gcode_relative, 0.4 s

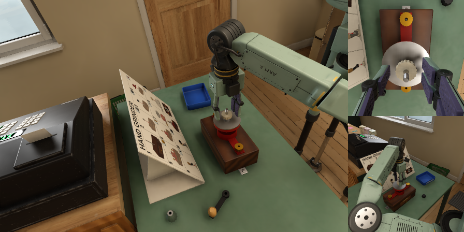R 609 -133 179, 0 0 -100, -98 19 0, 50. Base. Camera 915 273 672, -23 -69 -69, -87 46 -17

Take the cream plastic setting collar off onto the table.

G91 G1 X0.0 Y0.0 Z0.0 A-0.1 B0.1 C0.2 S10.3
